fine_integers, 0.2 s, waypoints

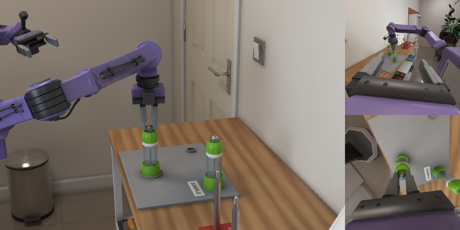R 500 -406 1057, 0 0 -100, 90 -44 0, 20. L 337 59 1221, 13 -99 -7, -97 -12 -21, 94. Camera -171 -1675 1630, 48 80 -35, 86 -51 -1
49989,-40597,105653,26676,16539,27,2033,33668,5899,122107,12609,-13623,14162,9400

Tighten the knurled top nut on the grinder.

49990,-40709,105106,26742,16448,19,1922,33755,5825,122088,12613,-13633,14154,9400
